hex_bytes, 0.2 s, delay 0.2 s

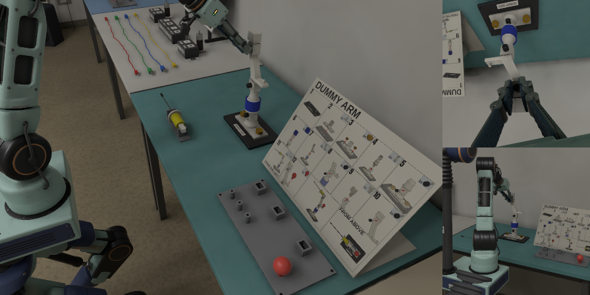R 66 423 985, 67 73 14, -41 21 89, 14. Base. Camera 716, 0 64 77, 100 0 0

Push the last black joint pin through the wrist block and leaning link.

7FB7FB806800800800CD0800800800
